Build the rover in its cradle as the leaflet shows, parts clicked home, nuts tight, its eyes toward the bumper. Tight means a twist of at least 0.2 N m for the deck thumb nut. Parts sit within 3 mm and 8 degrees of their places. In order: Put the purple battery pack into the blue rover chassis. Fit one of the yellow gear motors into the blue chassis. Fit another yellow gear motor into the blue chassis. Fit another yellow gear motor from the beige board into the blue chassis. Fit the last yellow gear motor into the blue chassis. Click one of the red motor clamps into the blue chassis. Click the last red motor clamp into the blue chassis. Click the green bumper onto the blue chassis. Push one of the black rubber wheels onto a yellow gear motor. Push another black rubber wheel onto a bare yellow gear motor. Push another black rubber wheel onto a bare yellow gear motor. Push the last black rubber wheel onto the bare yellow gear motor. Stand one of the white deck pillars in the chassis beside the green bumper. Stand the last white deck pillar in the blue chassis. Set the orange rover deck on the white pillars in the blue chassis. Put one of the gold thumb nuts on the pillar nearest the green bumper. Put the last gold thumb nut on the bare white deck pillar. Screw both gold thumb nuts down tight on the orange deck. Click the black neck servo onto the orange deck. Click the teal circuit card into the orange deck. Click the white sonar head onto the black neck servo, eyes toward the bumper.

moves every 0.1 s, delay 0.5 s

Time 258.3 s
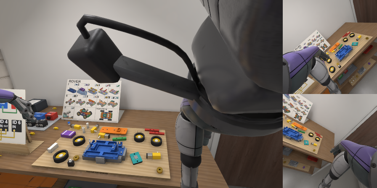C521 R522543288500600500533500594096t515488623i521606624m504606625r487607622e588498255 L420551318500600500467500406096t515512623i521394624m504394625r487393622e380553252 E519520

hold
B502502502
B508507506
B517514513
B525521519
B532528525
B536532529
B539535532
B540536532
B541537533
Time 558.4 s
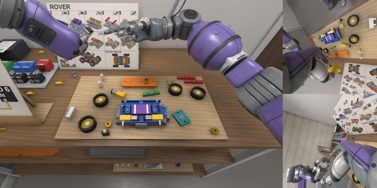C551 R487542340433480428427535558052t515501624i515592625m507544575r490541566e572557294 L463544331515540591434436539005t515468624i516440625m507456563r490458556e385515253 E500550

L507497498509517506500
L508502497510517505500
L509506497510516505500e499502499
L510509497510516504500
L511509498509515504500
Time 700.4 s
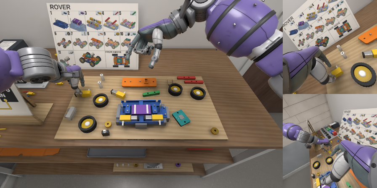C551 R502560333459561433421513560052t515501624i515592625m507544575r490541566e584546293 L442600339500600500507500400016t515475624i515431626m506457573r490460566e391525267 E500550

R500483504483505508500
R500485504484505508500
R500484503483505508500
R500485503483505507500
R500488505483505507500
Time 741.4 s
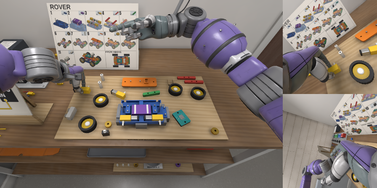C551 R489542340433480428427535558052t515501624i515592625m507544575r490541566e572557294 L443599338493600500496499400004t515467624i516440625m506456568r490459560e392523268 E500550

L508485497500518508500
L508485497501518509500
L508485497502518509500m500499499r500499499e500496499
L507486496504518508500
L505486496505517508500
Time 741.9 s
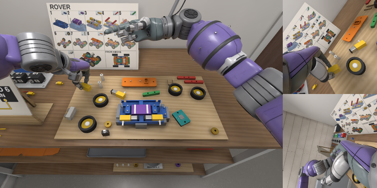C551 R487542340433480428427535558052t515501624i515592625m507544575r490541566e571557294 L447592337478597502464494407004t515467624i516440625m507456565r490458557e393518269 E500550

L505485496506517508500
L506485496506517508500
L506485497506517508500
L505486497506517508500e496500494
L505486496506517509500e496500494
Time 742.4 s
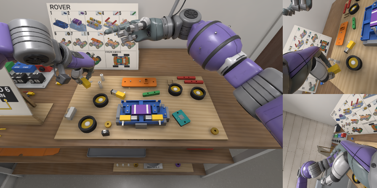C551 R487542340433480428427535558052t515501624i515592625m507544575r490541566e571557294 L450585336467593515440491421005t515467624i516440625m507455563r490457555e393516268 E500550

L505486496505517509500e496499494
L505485497506517508500e496498493
L505486496506517508500
L504486496506517508500t505473489e496501493
L505486496505517508500e495502493
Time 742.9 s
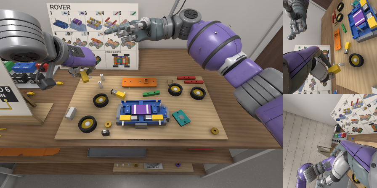C550 R487542340433480428427535558052t515501624i515592625m507544575r490541566e571557294 L453576335461584538418487444005t515467624i516440625m507455563r490457555e391515264 E500550

L504486497505517508500
L504486497506517508500
L502491498504511505500
hold
hold
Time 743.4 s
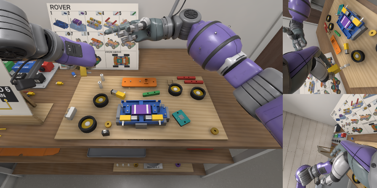C551 R487542340433480428427536558052t515501624i515592625m507544575r490541566e571557294 L456568334464573559407478470005t515467624i516440625m507455563r490457555e389514261 E500550

hold
L502495499502506504500
L504489497505514507500e498502496
L504485497506517508500e496504494
L503486497506517508500
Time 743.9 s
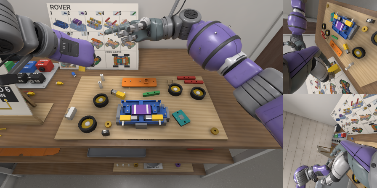C551 R487542340433480428427535558052t515501624i515592625m507544575r490541566e571557294 L457564333469567568405473484005t516467624i516440625m507455563r490457555e388514259 E500550

L503486497506517509500
L504486497506518509500
L504485498506518508500e498503496
L503485498506517508500
L503486498506517508500
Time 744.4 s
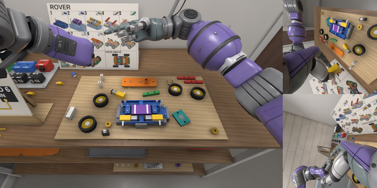C550 R488542340433480428427535558052t515501624i515592625m507544575r490541566e571557294 L459559333478558579407463501005t516467624i516440625m507455563r490457555e387515257 E500550

L503486498506517509500
R500500500 L503486498506517509500
L503485498506517508500
L503485498506517508500
L503485498506517508500e500502501
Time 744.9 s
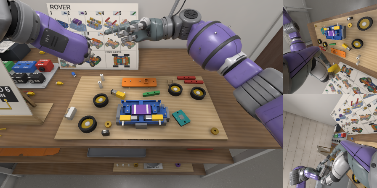C551 R487542340433480428427536558052t515501624i515592625m507544575r490541566e571557294 L462550331497546588418448525005t516467624i516440625m507455563r490457555e385515254 E500550

L503485499506518509500
L503486499506517509500
L504486499506517508500
L504488499506517508500
L505492498508518507500
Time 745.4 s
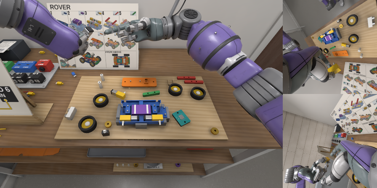C550 R487542340433480428427535558052t515501624i515592625m507544575r490541566e571557294 L464542330519538591438433541005t516467624i516440625m507455563r490457555e385514253 E500550

L507497498509517506500
L508503497510517505500
L510506497510517505500
L510508497510516504500
L511509498510515504500
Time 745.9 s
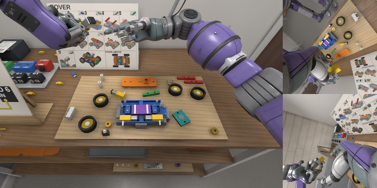C551 R487542340433480428427535558052t515501624i515592625m507544575r490541566e571557294 L467536329541532585463420548005t516467624i516440625m507455563r490457555e386514255 E500550

L513509505507510502500
L515507511504506501500e508496514
L511504509
L504501503
hold
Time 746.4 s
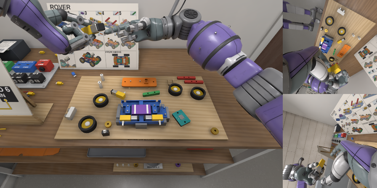C551 R487542340433480428427535558052t515501624i515592625m507544575r490541566e571557294 L472538328561523576481411542005t516467624i516440625m507455563r490457555e385516255 E500550

hold
R504496497505498498500
R508492494511497496500
R509494493515496494500
R507500494517495492500
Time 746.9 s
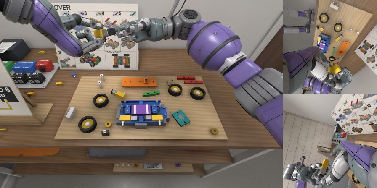C551 R487543340433480428427535558052t515501624i515592625m507544575r490541566e571557294 L477540331567520572486409538005t516467624i516440625m507455563r490457555e387516259 E500550

R506506495517495492500
R505510496517495492500 L500499501
R505514496518495492500 L499495506496496499500
R504515496517494492500e504491501 L499491512492491498500
R504516496517495492500 L499492515489488497500
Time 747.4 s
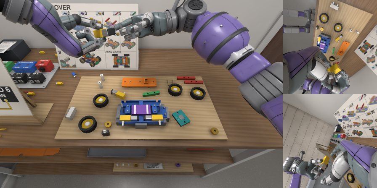C550 R491542337437500423426530561052t515501624i515592625m507544575r490541566e573553295 L477540331566520572486409538005t516467624i516440625m507455563r490457555e387516259 E500550

R503515496517495493500 L499495515487486496500
R503515496517495493500 L499502513487486496500
R503516495517495492500 L499510511488486496500
R503516495518495492500 L500517509487486497500e507497509
R503516495517495492500 L500519508487486497500e507495508
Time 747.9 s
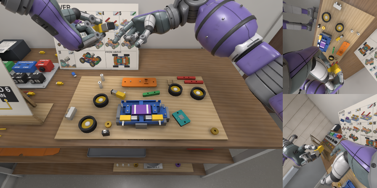C550 R493549335445530422424522561052t515501624i515592625m507544575r490541566e575549296 L476538334561524576481412544005t516467624i516440625m507455563r490457555e389515261 E500550

R504516495517495492500 L501521507487486496500
R503516495517495492500 L500522508487485496500
R503517494517495493500 L500521508488486496500
R503517494517495493500 L500521508488486496500
R503517494517495492500 L500521507487486497500
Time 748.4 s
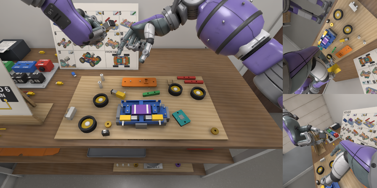C551 R496559333459562433421513560052t515501624i515592625m507544575r490541566e579547295 L475544341541541581461427557005t516467624i516440625m507455563r490457555e394511268 E500550

R503516494517495492500e511496496 L500521508487486497500
R504517493517495492500 L500522508487486496500
R504517494517495492500 L500521508487486496500e509502510
R504517493518495493500 L500521508487486496500e510503511
R505517492517495493500 L500521509488486496500e509505510
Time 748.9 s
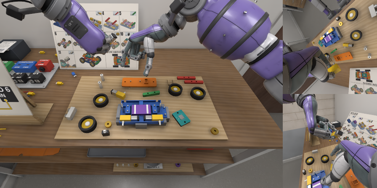C551 R498569331475585453417506555052t515501624i515592625m507544575r490541566e583547293 L475556345524557578441444559005t516467624i516440625m507455563r490457555e398513273 E500550

R505518492517495492500 L500522509487486496500e510506511
R505517493516495492500 L499521509487486496500
R503518494512496495500 L499521509488486497500
R502518495508498497500 L499522509488486497500
R501512498504499498500 L500521510488486496500
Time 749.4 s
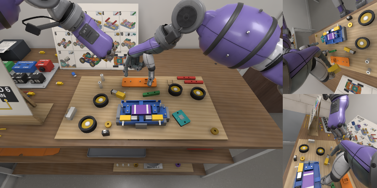C550 R500577329489597478413501550052t515501624i515592625m507544575r490541566e588546291 L474567348511572568425461553005t516467624i516440625m507455563r490457555e402514278 E500550

L500521509487486496500
L499521510487486496500
L499521510488486496500e513511511
L499522511487486496500e514510509
L498521511488486497500t503473489
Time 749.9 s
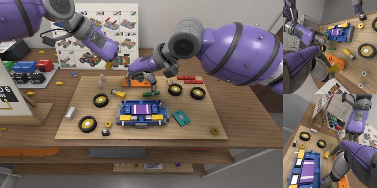C550 R502587326499600500410500544052t515501624i515592625m507544575r490541566e592548288 L473579352501586551411477539005t516467624i516440625m507455563r490457555e407519283 E500550

L498521512487486497500
L498522512488486496500
L498521513488486496500
L498521512488487497500
L499521509491490497500
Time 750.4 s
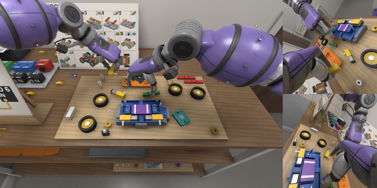C550 R503587327500600500410500544052t515501624i515592625m507544575r490541566e592549288 L473591358497596527402492516005t516467624i516440625m507455563r490457555e416526290 E500550

L499520506495493498500
L499513503
L499504501499499500500
L500500501
hold
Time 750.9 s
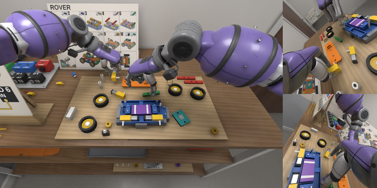C551 R503587326500600500410500544052t515501624i515592625m507544575r490541566e592549288 L472603363500600505400500494005t516467624i516440625m507455563r490457555e426536295 E500550

hold
L502489498500497500500
L504478496500492500500e483478496
L506475493501487501500
L508479489500482500500
